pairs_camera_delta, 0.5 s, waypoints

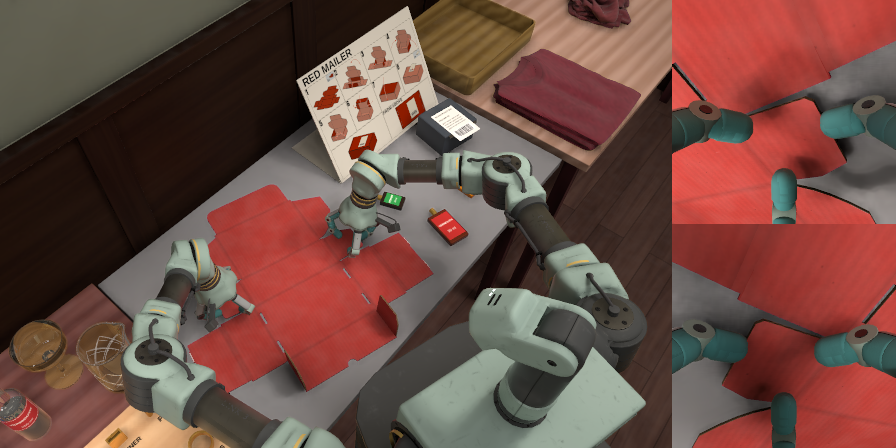R 33 46 1414, -19 67 72, -83 29 -48, 46, tips 0 -34 134, 26 15 133, -26 15 133. L -234 183 1315, 19 48 86, -82 55 -13, 46, tips 0 34 134, 26 -15 132, -26 -15 132. Base. Camera 1185, 0 -59 -81

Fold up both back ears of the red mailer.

R: position x=-31 y=-10 z=-49 rotation rx=-0.1 ry=-0.3 rz=+0.0 grip=-5 thumb thumb_x=+0 thumb_y=+8 thumb_z=-3 index index_x=+0 index_y=+0 index_z=+0 middle middle_x=+0 middle_y=+0 middle_z=+0 | L: position x=+32 y=-42 z=-25 rotation rx=+0.1 ry=+0.2 rz=+0.0 grip=-5 thumb thumb_x=+0 thumb_y=-9 thumb_z=-3 index index_x=+0 index_y=+0 index_z=+0 middle middle_x=+0 middle_y=+0 middle_z=+0 | base forward=+0 left=+0 turn_left=+0.0
